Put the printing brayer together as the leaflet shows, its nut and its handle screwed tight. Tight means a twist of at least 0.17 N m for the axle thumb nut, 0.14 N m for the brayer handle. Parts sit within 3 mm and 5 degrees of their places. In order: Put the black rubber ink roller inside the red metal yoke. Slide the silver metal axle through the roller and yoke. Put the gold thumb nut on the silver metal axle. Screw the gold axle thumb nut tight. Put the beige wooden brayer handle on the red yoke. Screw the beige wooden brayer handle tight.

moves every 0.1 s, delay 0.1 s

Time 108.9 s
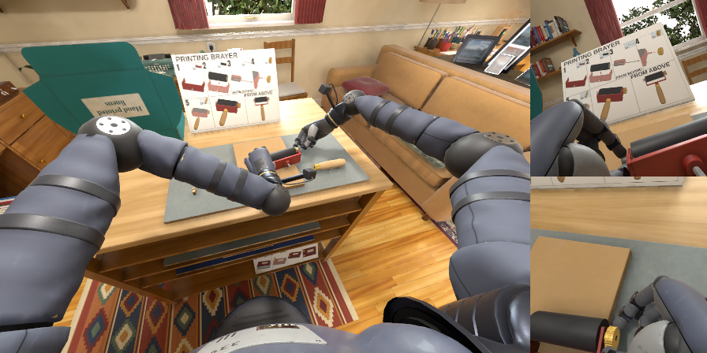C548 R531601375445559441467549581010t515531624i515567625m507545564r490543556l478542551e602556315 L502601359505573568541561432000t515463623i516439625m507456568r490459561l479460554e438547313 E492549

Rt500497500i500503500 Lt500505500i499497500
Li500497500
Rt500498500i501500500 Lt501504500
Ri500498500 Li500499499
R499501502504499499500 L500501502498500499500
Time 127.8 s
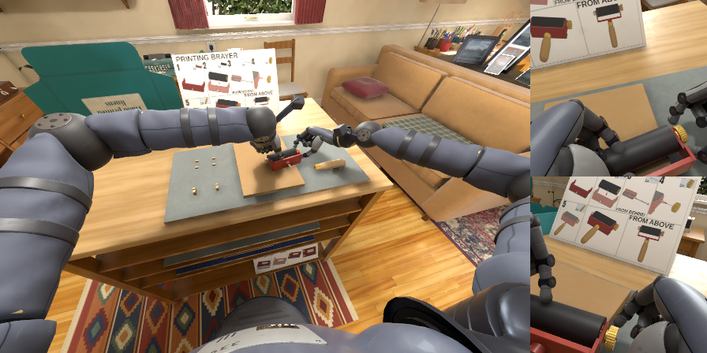C548 R531602374443582498461475589018t515524624i515570625m506543574r490540566l479539559e621559297 L512594362543590508539489409012t515472625i515434625m506456574r490460566l478460560e424544311 E492549

R500501501504501494500e504482497
R499500500508503489500
R498499500510504488500i500501500
R498500501507503491500t500509500i500493500 Li499499500
R500500502502502495500t500511500i500490500
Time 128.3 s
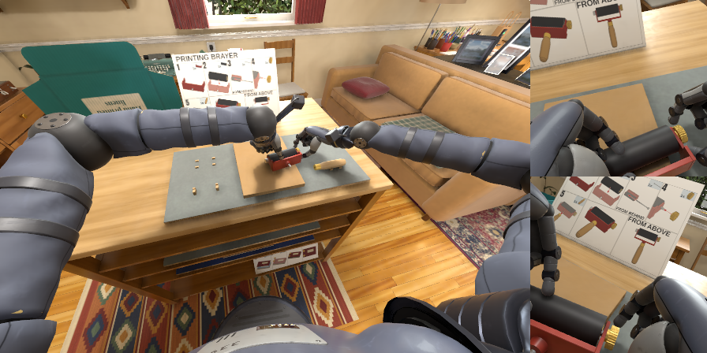C548 R531602374455589510461470587018t515524624i515570625m506543574r490540566l479539559e621552298 L512594362543590508539489409012t515472625i515435625m506456574r490460566l478460560e424544311 E492549

Ri501490500
Rt500507498i501492498m500500499l500500499 Li499498501
Rt502520492i503481492m500500497r500500497l501500498
Rt503530486i505471486l501500497
Rm500500497r500500497
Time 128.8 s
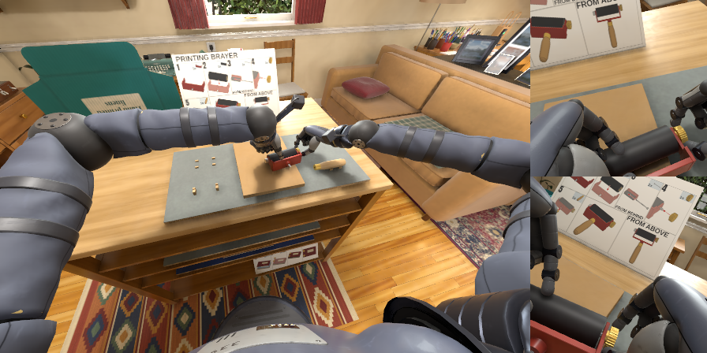C548 R531601374458590511461471587008t515531624i515564625m506543572r490540564l479539558e621552298 L512594362543590508539489409012t515472625i515435625m506456574r490460566l478460560e424544311 E492549

Rt503532486i505470486m500500497r500500497l501500497 Li500497500
Rt503531487i505469486m500500497r500500497
R500502503m500500497r500500497l500500498
Rm500500497r500500497l500500498 Li499497501
hold
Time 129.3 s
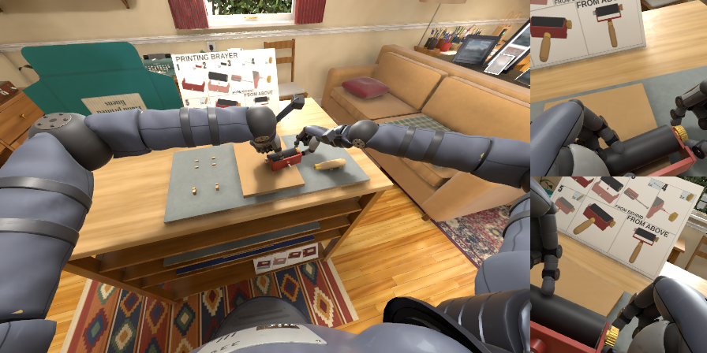C548 R531601374458590511461471588007t516531624i516564625m506544568r490540560l479539554e621552298 L512594362543590508539489409013t515472625i515434625m506456575r490460566l478460560e424544311 E492549

Rm500500497r500501498l500501498
L500505502
R500502503498500499500
R500502505490500496500m500501498r499501499l500501499 Li499498500
R499502506482500492500
R499501506479500491500 Li499499500
